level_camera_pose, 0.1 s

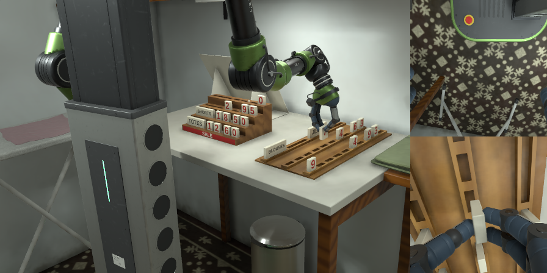R 375 456 1341, 1 99 15, -63 -11 77, 5, tips 0 -11 144, 12 11 146, -12 12 146. L -293 625 1293, 2 100 2, -67 2 -74, 126, tips 0 75 145, 12 -74 147, -12 -74 147. Base. Camera 1398, -2 33 94, 100 7 0
R594614585501599515437489577005t500500500i500500500m500500500 L427656573502600502433502426126t500500500i500500500m500500500 B500500500

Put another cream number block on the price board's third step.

R587605592504596526449479584000t500527484i500475487m500477488
